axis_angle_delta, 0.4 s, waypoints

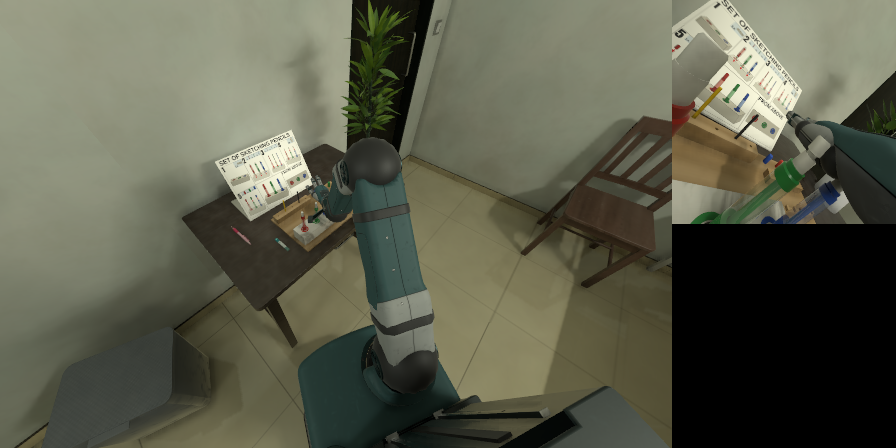R 692 -14 81, 46 -3 -89, 89 -3 46, 29, tips 55 104 74, 27 143 97, 4 153 102. Base. Camera 12 148 729, 63 -21 -75, -32 -95 0

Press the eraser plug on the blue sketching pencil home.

position: 0.0 0.2 -0.9; rotation: 0.78 -0.46 0.42 0.9; gripper: 2.9; thumb: 0.1 0.0 -0.1; index: 0.0 0.0 0.0; middle: 0.0 0.0 0.0
base: 0.0 0.0 0.0
